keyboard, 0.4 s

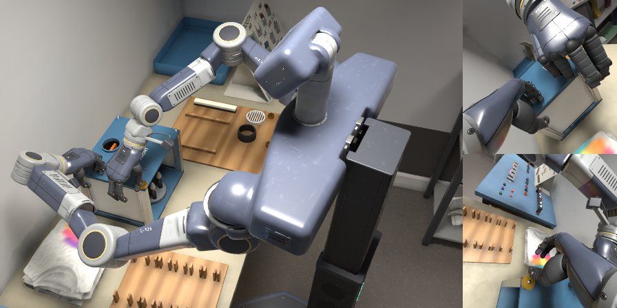R -280 1039 861, 1 100 0, -64 0 -77, 30, tips 22 27 124, 23 72 125, 6 72 125, -10 40 66, -21 39 60. L -392 1049 920, 11 97 19, -53 22 -82, 35, tips 15 -22 124, 21 -71 125, 4 -72 126, -12 -72 121, -27 -73 109. Base. Camera 2055, 0 72 69, 100 0 0

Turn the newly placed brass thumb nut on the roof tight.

R> d18 w18 z5 thumb -4 -4 0 L> x1 middle -1 0 1
